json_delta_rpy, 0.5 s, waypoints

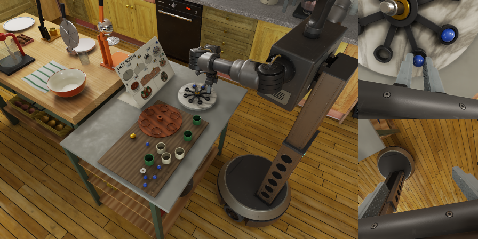R 323 -417 500, 0 0 -100, 0 -100 0, 110. L 498 35 50, 0 0 -100, 39 -92 0, 18. Base. Camera -201 1068 1138, 46 -49 -75, -73 -68 0

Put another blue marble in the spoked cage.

{"right": {"position": {"x": 0.0, "y": -0.1, "z": 0.0}}, "left": {"position": {"x": 0.1, "y": -0.1, "z": -5.4}, "rotation": {"roll": 0.0, "pitch": -0.1, "yaw": 0.0}, "grip": 0.28}}
